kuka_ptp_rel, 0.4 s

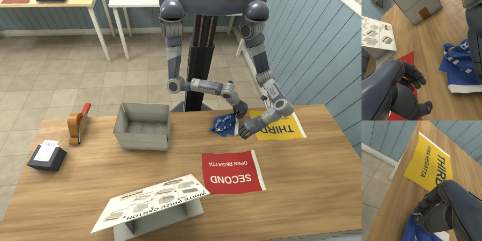R joints -13 34 -53 78 37 -64 -17, 356 195 851, -1 0 -100, 17 99 0, 0, tips 14 37 125, 21 51 126, 3 53 126, -12 47 122, -28 49 109. L joints 39 43 -47 73 65 -90 -67, 517 191 899, 0 1 -100, -21 98 1, 35, tips 15 -22 124, 21 -72 125, 4 -71 126, -13 -72 121, -28 -74 109. Torso joints 630. Base. Camera 973 -227 1745, -54 6 -84, 5 100 3

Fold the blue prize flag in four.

R: GRIP(0.0)
L: PTP_REL {A1 -1.37, A2 -2.42, A3 -2.53, A4 -1.06, A5 0.76, A6 -1.46, A7 -8.75}
